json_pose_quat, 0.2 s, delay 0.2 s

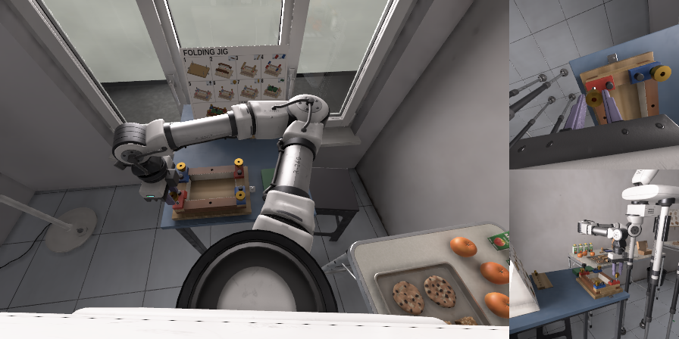R 505 250 115, 0 0 -100, 100 3 0, 29. Base. Head 1 55. Camera 242 2 630, 58 1 -82, 2 -100 0
{"arm": {"position": [0.505, 0.250, 0.115], "rotation": [0.001, 0.695, 0.719, 0.001], "gripper": 0.029}, "base": [0.000, 0.000, 0.000], "head": [0.022, 0.958]}

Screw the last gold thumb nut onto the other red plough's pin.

{"arm": {"position": [0.505, 0.249, 0.111], "rotation": [0.001, 0.696, 0.718, 0.001], "gripper": 0.015}}
